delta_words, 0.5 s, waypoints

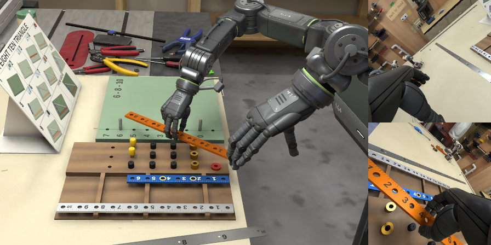R 5 728 1073, -4 100 1, -56 -1 -83, 23, tips 13 21 104, 20 57 105, 5 57 105, -8 34 48, -18 35 43. L 137 435 593, 0 100 0, 98 0 17, 81, tips 13 10 103, 18 -89 104, 3 -90 105, -11 -90 102, -24 -88 86. Base. Camera 829, 2 54 84, 100 -3 0

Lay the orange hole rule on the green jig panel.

R right 26 away 119 tipaway 1 cw 24 tipleft 1 close 15t501518495i499490497m500491497r500500500l500500500 L right 0 tipaway 0 B500500500
